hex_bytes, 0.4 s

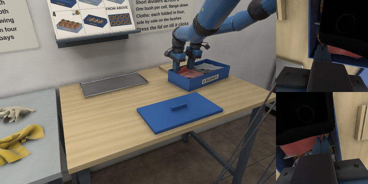R 305 422 1104, -15 99 6, -46 -13 88, 5. L 208 420 1055, -3 99 12, 45 12 -88, 3. Base. Camera 500, -2 47 88, 100 5 0

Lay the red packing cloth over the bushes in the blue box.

7FE82080980581D803CD8800800800800800800FFF800800800
